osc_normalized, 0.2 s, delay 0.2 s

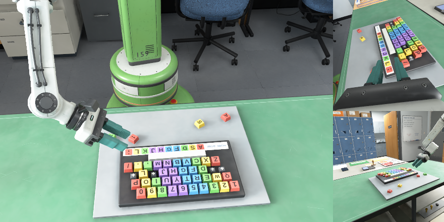R 774 -212 90, 27 76 -59, 95 -33 1, 33. Base. Camera 1290 -223 722, -67 18 -72, 26 97 0

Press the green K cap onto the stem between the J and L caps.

[-0.126, -0.046, -0.095, -0.005, -0.003, -0.047, 0.29, 0.000, 0.000, 0.000]
